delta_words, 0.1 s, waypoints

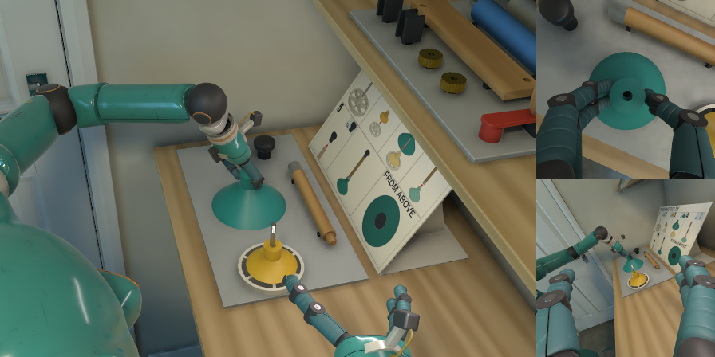R 121 640 562, -17 10 98, 94 32 13, 126, tips 0 -75 146, 12 74 147, -12 74 147. L -11 860 1059, 32 91 27, 61 2 -79, 34, tips 0 28 145, 12 -22 146, -12 -23 146. Base. Camera 944, 2 63 77, 100 -3 0

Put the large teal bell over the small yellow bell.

R left 1 tipaway 0 L up 3 tipaway 0 close 17t500488496i500510497m500511497 B500500500
